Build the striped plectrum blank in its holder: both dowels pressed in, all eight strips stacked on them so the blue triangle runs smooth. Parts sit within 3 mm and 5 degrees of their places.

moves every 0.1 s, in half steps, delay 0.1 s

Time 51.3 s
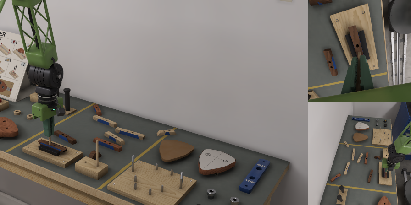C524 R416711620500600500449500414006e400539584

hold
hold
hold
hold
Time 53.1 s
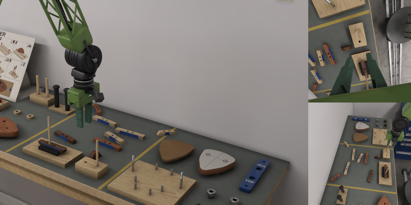C524 R453685595499600500449500414032e412524551

R552532465
R520542487
R503530499
R500512500501500498500
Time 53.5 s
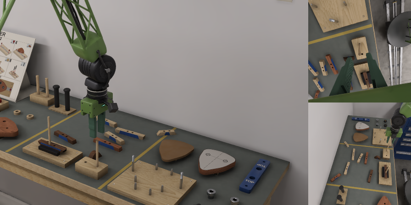C524 R462692589499600500449499414032e421527549

hold
hold
hold
hold
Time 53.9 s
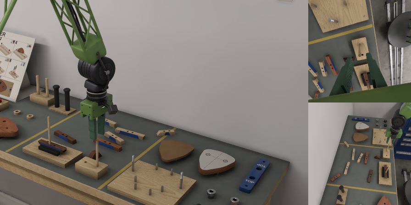C524 R462692589500600500449500414032e422528550

hold
hold
R497500501
hold
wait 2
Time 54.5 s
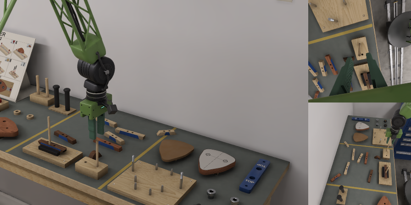C524 R462692589500600500449500414032e422528550

R502524501
R502552501
R502580501
R499588497
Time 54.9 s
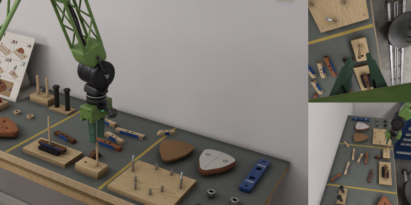C524 R462698589500600500449500414032e425531553

R501576498
R502554501
R500526500
hold
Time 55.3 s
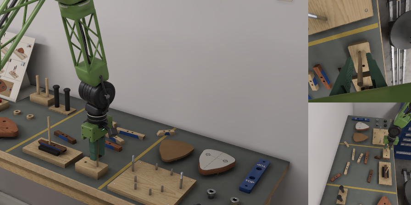C524 R462713589500600500449500414032e435541562

hold
R500498500500500500468
R500500500
hold
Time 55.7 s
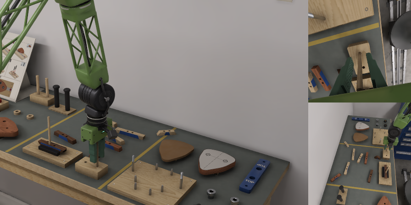C524 R462714589500600500449500414032e436542563

hold
hold
hold
hold
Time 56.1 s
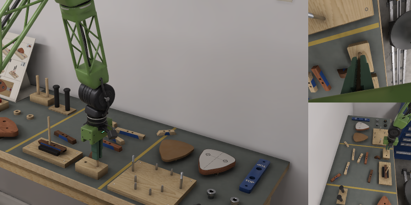C524 R462714589500600500449500414007e436542563

hold
hold
hold
R500474500
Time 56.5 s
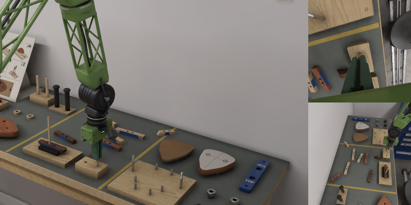C524 R462714589500600500449500414006e436542563

R496446505
R472428517
R448432537
R425454553
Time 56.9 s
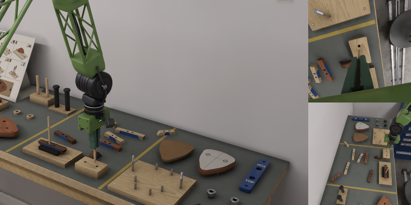C524 R459703592500600500449500414006e428535558

R411480559
R406496565
R406496565
R406498565
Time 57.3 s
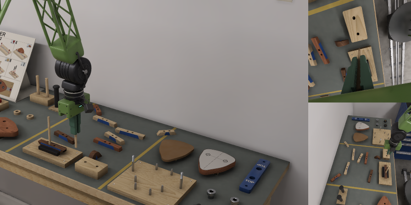C524 R440699605501600500449500414006e413531563

R410500561
R429504550
R453506533
R476506517
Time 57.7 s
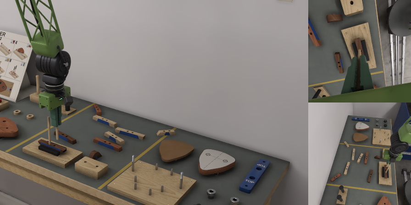C524 R423699616501600500449500414006e401531571

hold
hold
hold
hold
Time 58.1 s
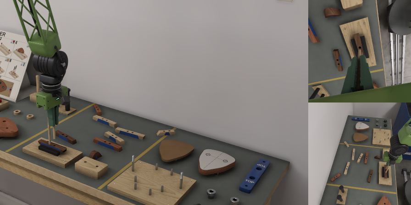C524 R421699617500600500449500414006e399531573

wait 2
R500512500
R498522499
R500524500
R500520500
